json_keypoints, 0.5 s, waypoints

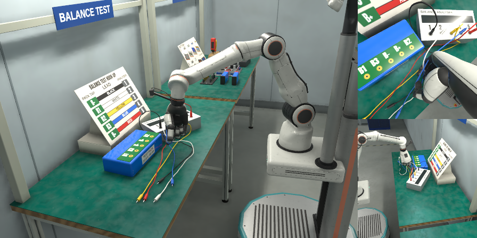R 623 274 81, -2 62 -79, 25 -76 -60, 5, tips 18 50 153, 25 89 157, 9 62 106, -14 57 94, -30 55 84. Base. Camera 227 1412 756, 26 -87 -42, -96 -26 -5
{"arm": {"points": [625.3, 200.0, 175.0, 620.2, 283.4, 88.0, 626.5, 264.7, 73.2], "thumb": [18.5, 49.6, 153.0], "index": [24.6, 89.2, 156.8], "middle": [8.8, 61.9, 105.6], "ring": [-14.0, 57.1, 93.6], "little": [-30.4, 55.1, 84.3]}, "base": [0.0, 0.0, 0.000]}

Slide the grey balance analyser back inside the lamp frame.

{"arm": {"points": [619.1, 339.0, 200.9, 604.0, 392.6, 94.1, 618.6, 380.5, 87.8], "thumb": [24.7, 55.1, 151.1], "index": [26.4, 77.8, 152.3], "middle": [8.8, 61.3, 99.4], "ring": [-14.0, 57.1, 89.6], "little": [-29.1, 56.6, 79.6]}, "base": [0.0, 0.5, 0.003]}
